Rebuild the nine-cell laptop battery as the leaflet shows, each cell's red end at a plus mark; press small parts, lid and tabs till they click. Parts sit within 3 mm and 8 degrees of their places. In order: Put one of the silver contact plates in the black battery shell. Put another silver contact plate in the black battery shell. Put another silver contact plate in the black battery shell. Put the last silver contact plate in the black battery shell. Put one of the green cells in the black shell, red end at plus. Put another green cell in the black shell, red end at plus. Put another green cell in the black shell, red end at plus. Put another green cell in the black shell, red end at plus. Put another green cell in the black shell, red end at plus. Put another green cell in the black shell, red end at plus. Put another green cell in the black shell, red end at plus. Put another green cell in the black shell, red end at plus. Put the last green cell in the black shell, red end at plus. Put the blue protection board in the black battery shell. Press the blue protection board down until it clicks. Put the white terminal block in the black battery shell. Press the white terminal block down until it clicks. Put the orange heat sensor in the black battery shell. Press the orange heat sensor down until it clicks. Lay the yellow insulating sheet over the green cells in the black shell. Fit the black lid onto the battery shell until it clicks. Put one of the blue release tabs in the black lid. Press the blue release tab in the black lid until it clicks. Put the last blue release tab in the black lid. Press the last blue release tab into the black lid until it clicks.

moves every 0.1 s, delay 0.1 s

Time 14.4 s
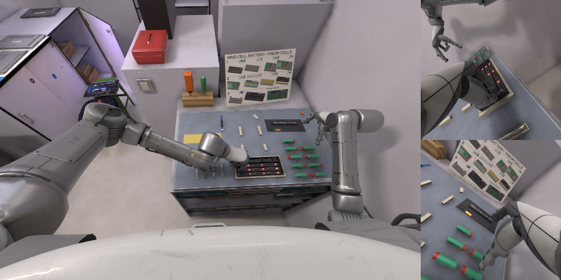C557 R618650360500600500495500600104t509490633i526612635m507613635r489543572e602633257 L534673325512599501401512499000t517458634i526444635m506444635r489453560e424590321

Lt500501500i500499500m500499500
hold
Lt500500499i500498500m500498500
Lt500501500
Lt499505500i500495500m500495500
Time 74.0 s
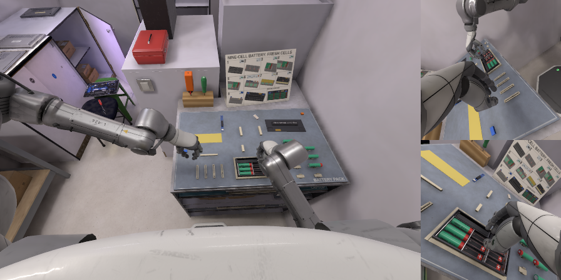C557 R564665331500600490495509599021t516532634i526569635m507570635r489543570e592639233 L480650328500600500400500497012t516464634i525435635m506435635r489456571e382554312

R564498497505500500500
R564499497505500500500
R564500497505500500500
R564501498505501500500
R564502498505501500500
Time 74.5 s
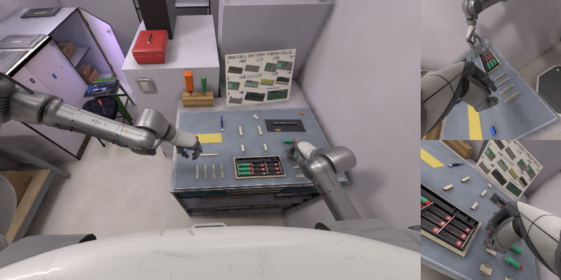C557 R598665331499600499494501600022t516532634i526569635m507570635r489543571e611628222 L480650328500600500400500497012t516464634i525435635m506435635r489456571e382554312

R561502497505500499500
R557503497504500499500
R547505498503501500500
R534507498503501500500
R520507498
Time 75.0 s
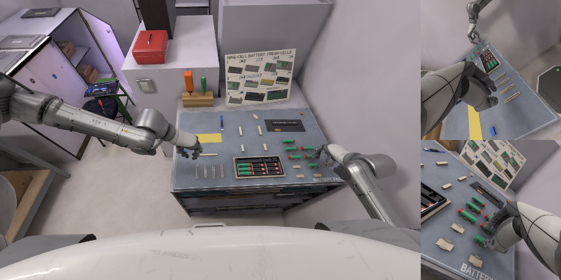C557 R628668331499600506495494600022t516532634i526569635m507570635r489543571e624616216 L480650328500600500400500497012t516464634i525435635m506435635r489456571e381554312

R508504498501500499500
hold
hold
hold
hold
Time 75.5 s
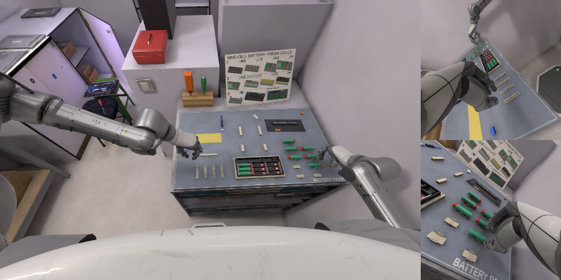C557 R631669331499600507495493600022t516532634i526569635m507570635r489543571e626615215 L480650328500600500400500497012t516464634i525435635m506435635r489456571e381554312

hold
R498498499
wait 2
R499499499
hold
R499500499t500498500i500502500m500502500
R495505499
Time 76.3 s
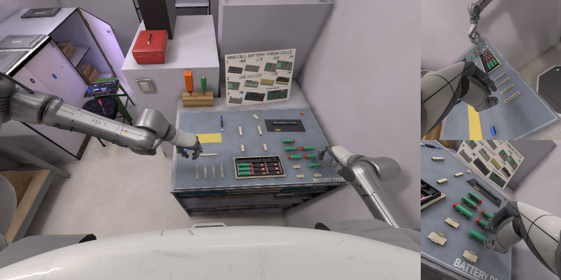C557 R631669331500600507495493600022t515532634i526569635m507570635r489543571e626615215 L480650328500600500400500497012t516464634i525435635m506435635r489456571e381554312

R490511500
R491513500
R496512500
R499509500
R499506499
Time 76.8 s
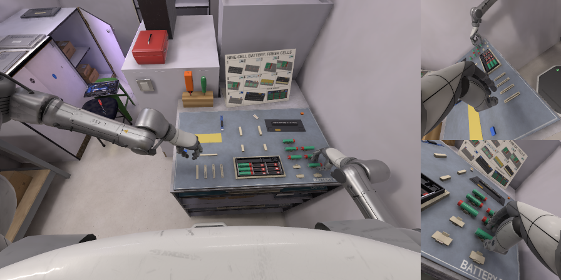C557 R629676331500600507495493600025t515530634i526571635m507572635r489543571e623618216 L480650328500600500400500497012t516464634i525435635m506435635r489456571e382554312

R499502499
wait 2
Rt500503500i500498500m500497500
Rt501505500i500496500m500495500
Rm500495500
Rt501504500i500496500m500495500
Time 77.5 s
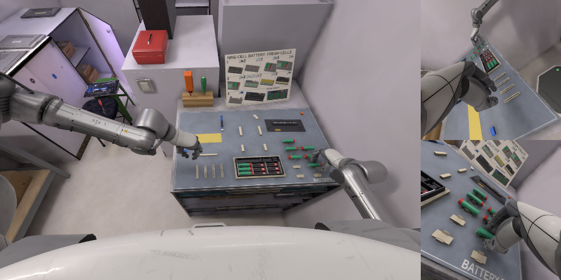C557 R628677331500600507495493600021t516532634i526569635m507569635r489543571e622619216 L480650328500600500400500497012t516464634i525435635m506435635r489456571e381554312

Rt500501500i500496500m500495500
Rt500498500i500496500m500495500
Ri500495500m500500499
Rt500503499i499500500m500499499
Rt501509498i499498499m500496498r500500499
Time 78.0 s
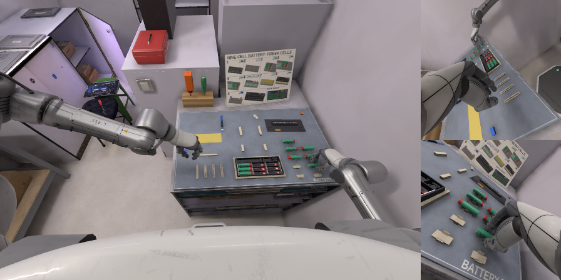C557 R628677331500600507495493600016t516532634i526564635m507564636r489543571e622619216 L480650328500600500400500497012t516464634i525435635m506435635r489456571e381554312

Rt501514497i499496498m500493498r500500497
R497493499t501514496i499493497m500492497
R492481498499500499500t501513497r500500497
R479474497496500498500t501513496i499493498r500500497
R461477495493501497500t501513496i499494498r500500497
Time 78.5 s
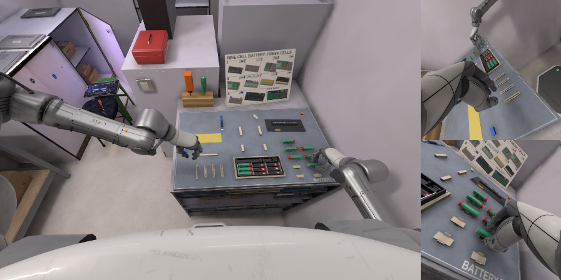C557 R627673331500600506495494600012t516535634i525563635m507563635r489543568e622618215 L480650328500600500400500497012t516464634i525435635m506435635r489456571e381554312

R446485494491502496500t501514496r500500497
R439491494490501495500t501513496m499492497r500501497
R438495494489501494500t501513496r500501497
R438498494489501495500t501513496r500501497
R438499494489501495500t500514496r500501498
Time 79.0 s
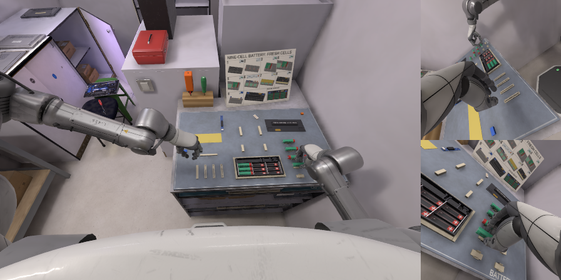C557 R601666327508599490498510599012t516535634i525563635m507563635r489544563e615626222 L480650328500600500400500497012t516464634i525435635m506435635r489456571e382554312

R438501493488500495500t500514496
R441502493489500496500t500514496r500502499
R445503494491500497500t500514496
R455505495492500497500t500514496i499495499
R467508496494500498500t500514496
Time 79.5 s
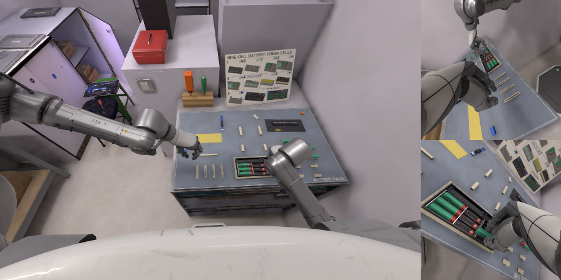C557 R570667323516595472501528596012t516535634i525563635m507563636r489546561e599636237 L480650328500600500400500497012t516464634i525435635m506435635r489456571e382554312

R480507497496500499500t500514496m499492496
R492504498t500513496
Rt500513496
R500499499t500513496
Rt500513496
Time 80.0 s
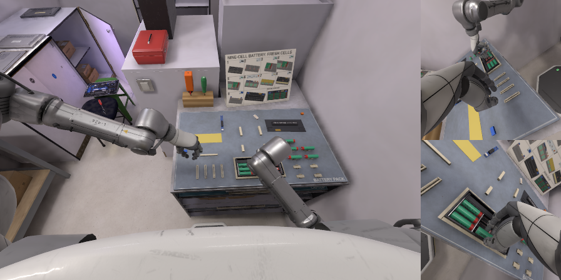C557 R561670322518592466501534594012t516535634i525563635m506563635r489547560e592639242 L480650328500600500400500497012t516464634i525435635m506435635r489456571e382554312

Rt500513496
Rt499513496
R501500499t499513496
Rt499513496
Rt499513496
Rt499513496
Rt499513496
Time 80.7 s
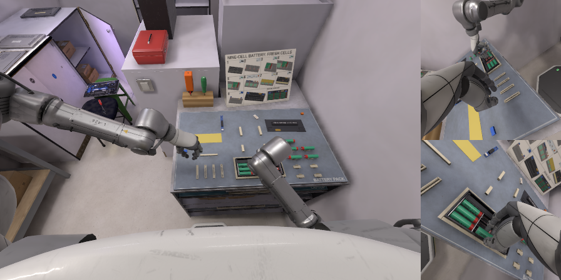C557 R561670322518592466501534594012t516535634i525563635m506563635r489547560e592639242 L480650328500600500400500497012t516464634i525435635m506435635r489456571e382554312

Rt499513496
R501503499t499513496
R502507500t498513496
R502507500t498513496
R501505499t498513496
R498502498t498513496
R497500499t498513496
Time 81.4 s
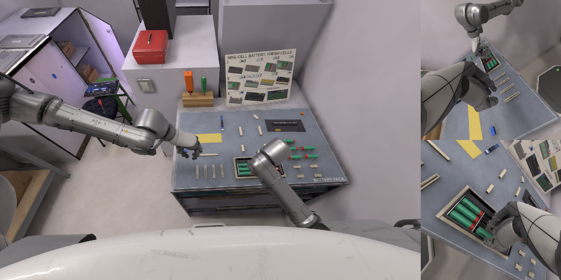C557 R561673322518592466501534594012t516535634i525563635m506563635r489547560e593639241 L480650328500600500400500497012t516464634i525435635m506435635r489456571e382554312

R497500499501500502500t498513495i500495498
R499500499500500504500t498513495
R501499499500500507500t498514495
R502499499500500510500t498514496i499496499
R503500499500500511500t497514496
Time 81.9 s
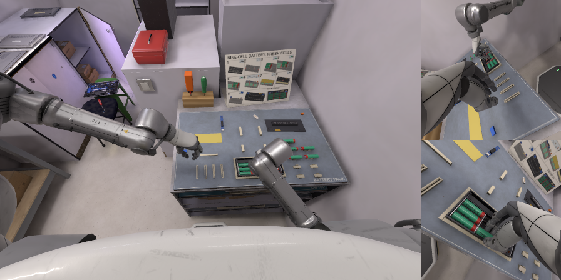C557 R560674322513593466499534594012t516535634i526563635m506562635r489547560e593639240 L480650328500600500400500497012t516464634i525435635m506435635r489456571e382554312

R503501499499500509500t497514496
R502502499500500505500t497513496
R501503499500500501500t497513496
R500502499500500499500t497513496
Rt497513496
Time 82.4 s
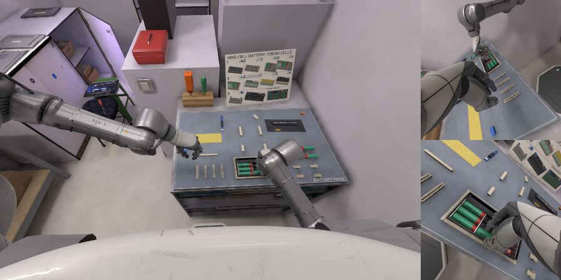C557 R560675322501594466495534594012t516535634i525564635m506562635r489547560e594638237 L480650328500600500400500497012t516464634i525435635m506435635r489456571e382554312

Rt497513496
Rt497513496
Rt497513496
Rt497509498i500497499m500495498
Rt499503499i500499499m500498499
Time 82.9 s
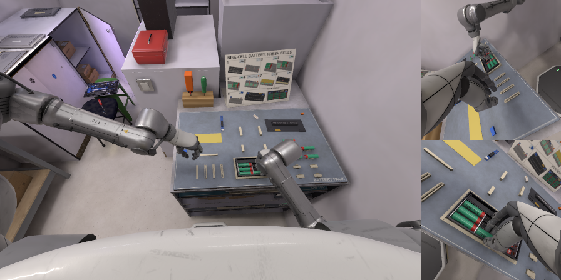C557 R560675322502594466495534594012t516535634i525563635m506562635r489547560e594638237 L480650328500600500400500497012t516464634i525435635m506435635r489456571e382554312

Rt500499500i500501500m500501500
hold
Rt500498500i500502501m500501500
Rt500498500i500502500m500501500
Rt499497500i500504500m500503500
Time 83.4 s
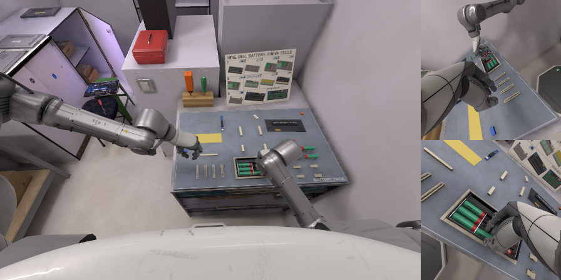C557 R560675322502594466495534594014t516534634i526565636m506564635r489547560e594638237 L480650328500600500400500497012t516464634i525435635m506435635r489456571e382554312

Ri500504500m500505500r500498503
Rt500499500r500497507
Ri500502500r500497507
R501497499500498500500r500499506
R502487500501491500500r500500504
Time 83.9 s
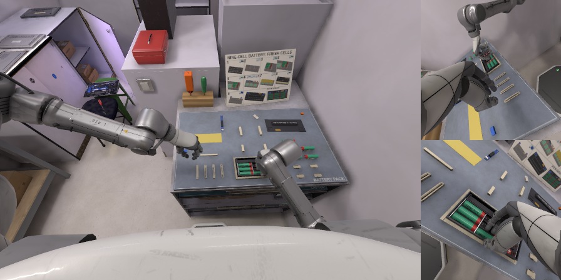C557 R561675322502594466495534594021t516532634i526569635m506569635r489543567e594638237 L480650328500600500400500497012t516464634i525435635m506435635r489456571e382554312

R504478501501482500500r500500503
R511478504501469500500r500500502
R519483506501458501500
R523489507501453502500
R524493507501452502500e547466522
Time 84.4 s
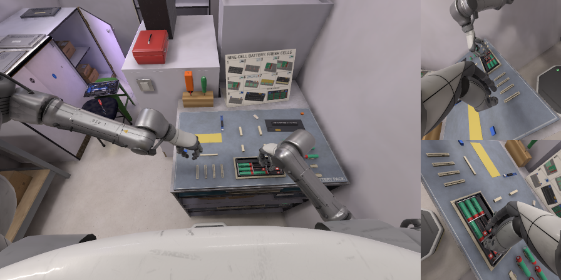C557 R567666325519594473448533579021t516532634i525570635m506569635r489544571e609631243 L480650328500600500400500497012t516464634i525435635m506435635r489456571e382554312

R524495507500451502500e540466523
R523496506500451502500
R523497506500452502500
R523499506500452502500m501500500e523468526
R524499506499451503500e516473526
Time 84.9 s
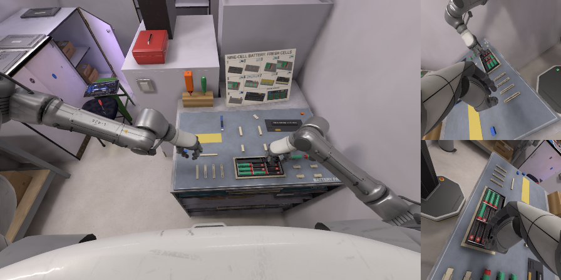C557 R580665329531595498405531507021t516532634i525570635m506569635r489544571e630613255 L480650328500600500400500497012t516464634i525435635m506435635r489456571e381554312

R524500506499451502500
R525500507499451502500
R525500507499452501500
R526501507498452501500
R527502507498452501500
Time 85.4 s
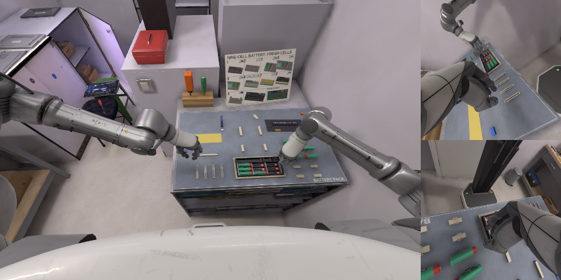C557 R592666334518596521436528429021t516532634i525570635m507569635r489544571e637599268 L480650328500600500400500497012t516464634i525435635m506435635r489456571e381554312

R526502508498455500500
R523504507499460500500
R517506505499469499500
R511507503499478499500e496502507
R505504501500488499500
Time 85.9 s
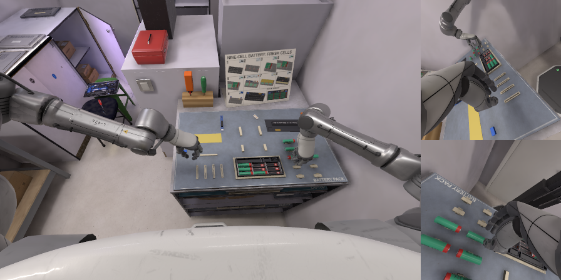C557 R604668338500597525498525403021t516532634i525570635m507569635r489544571e638592276 L480650328500600500400500497012t516464634i525435635m506435635r489456571e381554311

R501501499
hold
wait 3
R499499499
R498499499
hold
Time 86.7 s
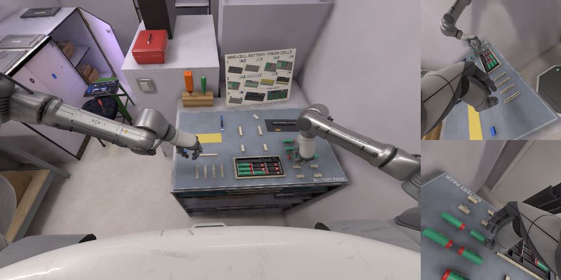C557 R604669339499597525505525403021t516532634i525570635m507569635r489544571e637592276 L480650328500600500400500497012t516464634i525435635m506435635r489456571e381554311

hold
R500500499t500499500i500501500m500501500
R505506500
R509512502
R506513503
